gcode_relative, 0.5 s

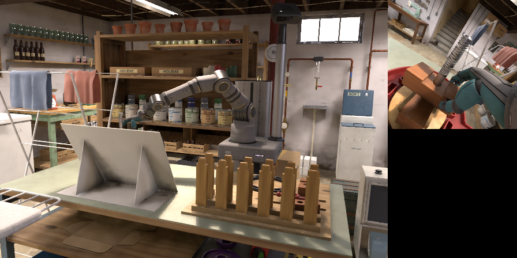R 432 -478 165, 22 -21 -95, -16 -97 18, 40, tips 13 13 104, 20 65 105, 5 65 105. Base. Camera 1756 390 461, -92 -36 -17, -37 93 1

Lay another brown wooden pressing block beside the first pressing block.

G91 G1 X0.2 Y0.2 Z-3.1 A0.0 B0.0 C0.0 S46.3
M100 (thumb) -3.0 -31.8 7.2
M100 (index) 1.5 17.5 2.9
M100 (middle) 0.1 16.3 4.1
